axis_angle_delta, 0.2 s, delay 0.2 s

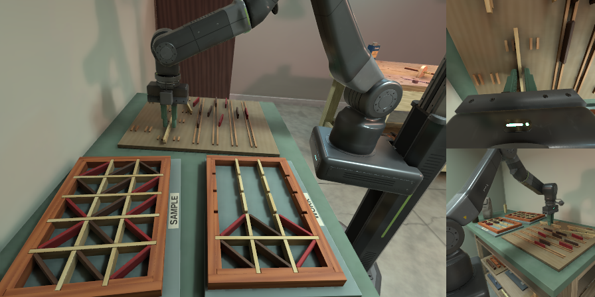R 656 175 34, 0 0 -100, -97 -23 0, 16. Camera 388 796 368, 13 -84 -53, -98 -20 8

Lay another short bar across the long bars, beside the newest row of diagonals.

position: 0.0 -0.1 0.0; gripper: 0.0
